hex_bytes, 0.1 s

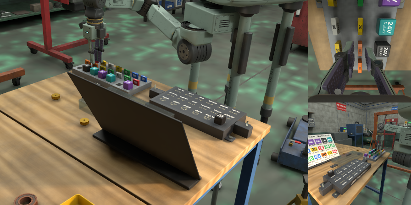R -215 561 1434, 0 100 0, -63 0 -78, 21. Base. Camera 1487, 3 47 88, 100 -5 0

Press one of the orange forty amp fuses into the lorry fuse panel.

802805845800800800D36800800800
